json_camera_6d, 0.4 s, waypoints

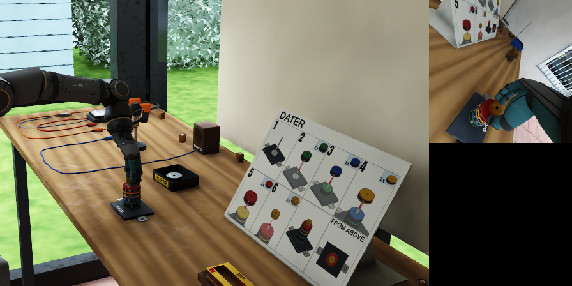R -204 87 1479, -4 94 33, 39 31 -86, 31, tips 12 17 104, 20 61 105, 6 60 105. Base. Camera 1459, 4 -94 -33
{"arm": {"position": [-0.204, 0.087, 1.479], "rotation": [0.919, -0.097, 0.383, 0.394, 0.314, -0.864], "gripper": 0.031, "thumb": [0.012, 0.017, 0.104], "index": [0.020, 0.061, 0.105], "middle": [0.006, 0.060, 0.105]}, "base": [0.000, 0.000, 0.000]}

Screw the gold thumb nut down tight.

{"arm": {"position": [-0.203, 0.086, 1.479], "rotation": [0.594, -0.243, 0.767, 0.804, 0.223, -0.552], "gripper": 0.032, "thumb": [0.012, 0.017, 0.104], "index": [0.020, 0.062, 0.105], "middle": [0.006, 0.061, 0.105]}, "base": [0.000, 0.000, 0.000]}
